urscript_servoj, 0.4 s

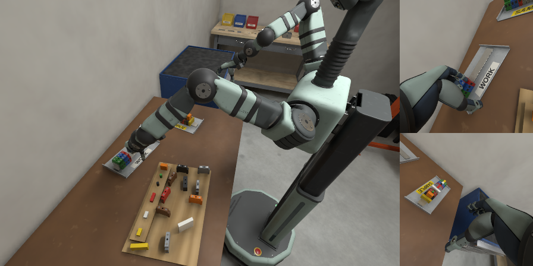R joints 150 19 54 123 55 -4 8, 460 -87 278, 0 0 -100, 100 0 0, 81, tips 13 -10 103, 18 89 104, 3 89 105, -11 90 102. L joints 121 24 -29 80 -37 -5 -24, 568 428 95, 0 -4 -100, -99 14 0, 36, tips 13 -6 105, 13 -73 105, 5 -37 62, -9 -34 55. Torso joints 781. Base. Camera 72 726 718, 40 -62 -68, -82 -58 5
servoj([2.6174, 0.3294, 0.9408, 2.1460, 0.9629, -0.0692, 0.1448]) # right
rq_move(0) # right
set_thumb([0.013, -0.010, 0.103]) # right
set_index([0.018, 0.089, 0.104]) # right
set_middle([0.003, 0.089, 0.105]) # right
set_ring([-0.011, 0.090, 0.102]) # right
servoj([2.1119, 0.4168, -0.4982, 1.4008, -0.6434, -0.0873, -0.4129]) # left
rq_move(141) # left
set_thumb([0.013, -0.006, 0.105]) # left
set_index([0.013, -0.073, 0.105]) # left
set_middle([0.005, -0.037, 0.062]) # left
set_ring([-0.009, -0.034, 0.055]) # left
set_torso([0.781])
set_base([0.000, 0.000, 0.0000])

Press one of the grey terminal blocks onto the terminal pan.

servoj([2.6163, 0.3289, 0.9399, 2.1444, 0.9623, -0.0685, 0.1436]) # right
servoj([2.2292, 0.4322, -0.6897, 1.7142, -0.8986, -0.0881, -0.8706]) # left
rq_move(140) # left
set_index([0.013, -0.072, 0.105]) # left
set_base([0.000, 0.000, -0.0002])
